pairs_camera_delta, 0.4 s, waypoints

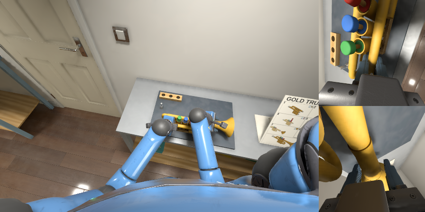R 308 102 811, 63 26 74, 20 -97 17, 54. L 69 101 816, 28 5 96, -18 98 0, 18. Base. Camera 831, 0 -54 -84

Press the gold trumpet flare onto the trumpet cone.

R: position x=-5 y=-2 z=-6 rotation rx=+0.1 ry=+0.3 rz=+0.2 grip=+1 | L: position x=+0 y=-1 z=+0 rotation rx=-0.1 ry=+0.1 rz=-0.6 grip=-7 | base forward=+0 left=+0 turn_left=+0.0
